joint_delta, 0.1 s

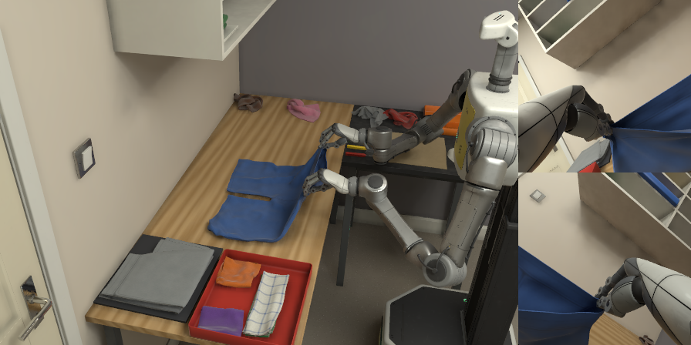R joints 14 39 -48 120 -44 -60 80, 603 -178 187, 74 0 -67, 67 0 74, 0, tips 18 46 134, 26 53 135, 4 49 133, -11 49 130. L joints 8 24 -38 118 -44 -53 64, 607 153 187, 74 -1 -67, -67 0 -74, 0, tips 18 -46 135, 27 -56 136, 8 -54 135, -11 -51 132. Torso joints 756. Base. Camera 417 1663 1195, 20 -83 -53, -97 -24 0

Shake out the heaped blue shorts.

R494498500494490506506500t506540475i491473486m502491495r500501501 L492498500496490508506500t507454473i491527486m497513493r500500499
